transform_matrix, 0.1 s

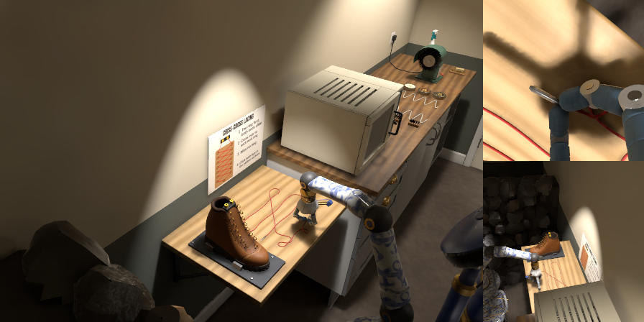R 504 -272 829, -1 -21 -98, 5 98 -21, 57, tips 0 -93 137, 9 0 131, -8 0 131. Base. Camera 121 1125 2038, 38 -75 -54, -87 -48 5
matrix: -0.999 0.048 -0.011 0.504 0.050 0.976 -0.213 -0.272 0.001 -0.213 -0.977 0.829; gripper: 0.057; thumb: 0.000 -0.093 0.137; index: 0.009 0.000 0.131; middle: -0.008 0.000 0.131
base: 0.000 0.000 0.000

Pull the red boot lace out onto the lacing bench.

matrix: -0.999 0.048 -0.013 0.507 0.050 0.976 -0.213 -0.266 0.002 -0.213 -0.977 0.842; gripper: 0.042; thumb: 0.000 -0.092 0.137; index: 0.004 0.000 0.128; middle: -0.003 0.000 0.128
